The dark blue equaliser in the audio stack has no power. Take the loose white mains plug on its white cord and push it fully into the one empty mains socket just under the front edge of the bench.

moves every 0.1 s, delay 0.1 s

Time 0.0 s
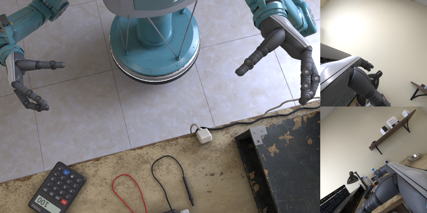C575 R434681315597503476477477406096t515488623i521606624m504606625e410731404 L550632296449501414416522550096t515512623i521394624m504394625e596696362

hold
R500503499 L500503499e484515497
R500511499e503510498 L500512498e458539491
R500520498501500500500e505519497 L500522497501500500500e440554488
R501524498e506523497 L501525497e435552490
R500523500e507523497 L500523500e437542493
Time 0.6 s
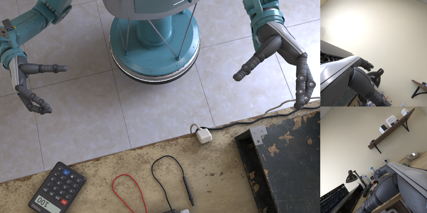C575 R434686314597503476477477405096t515488623i521606624m504606625e411735404 L550637296449501414416521550096t515512623i521394624m504394625e581709359

R499518502e506522496 L499517502e441531493
R499511502499500500500e504517496 L500509503499500500500e445518495
R500503502e502508497 Le458505499
L499498502
hold
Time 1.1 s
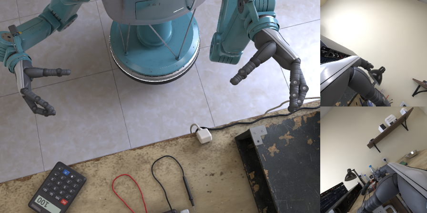C575 R434693315597503475477477406096t515488623i521606624m504606625e414744402 L550644297449501414416521550096t515512623i521394624m504394625e552723357

hold
R500501499
L499500500500500499500
L493499500500501495500
L482498501499504486500
L468499501498507474500
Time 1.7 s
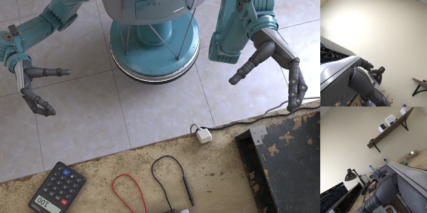C575 R434693315597503475477477406096t515488623i521606624m504606625e414744402 L550644296449501414416523550096t515512623i521394624m504394625e552723357

L457502501498510463500
R500500500 L448510502498512454500
L445523504497513446500
L448537504497514440500
L456551503498516436500
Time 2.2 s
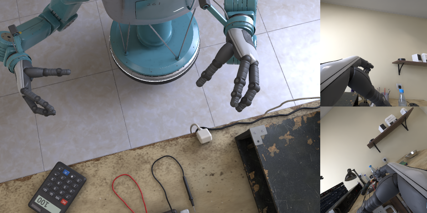C575 R434693315597503475477477406096t515488623i521606624m504606625e414744402 L526650298448537423463572559096t515512623i521394624m504394625e565720353

L468563502499517435500
L484571501500517437500
L500573501502517441500
L513569502504516447500
L521561502505515455500
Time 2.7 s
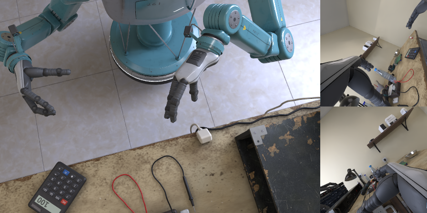C575 R434693315597503475477477406096t515488623i521606624m504606625e414744402 L514684300494571430564556552096t515512623i521394624m504394625e588710353

L524551502506513464500e529484507
L522539503506511473500e523485506
L517526502505508482500e515489505
L510514501503504490500
hold
